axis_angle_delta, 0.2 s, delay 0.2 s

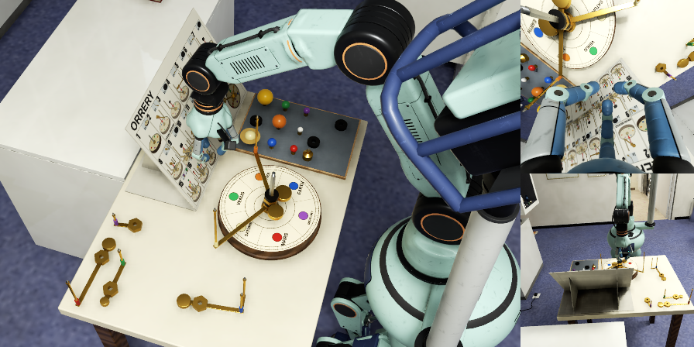R 480 -17 211, 0 0 -100, 91 40 0, 26, tips 0 -22 146, 17 10 145, -18 11 145. Base. Camera 113 698 1265, 19 -54 -82, -92 -38 4

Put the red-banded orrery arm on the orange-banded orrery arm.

position: 2.9 9.4 -3.7; rotation: 0.00 -0.08 1.00 3.4; gripper: 0.6; thumb: 0.0 0.7 -0.2; index: -1.0 -0.6 -0.4; middle: 0.9 -0.5 -0.4
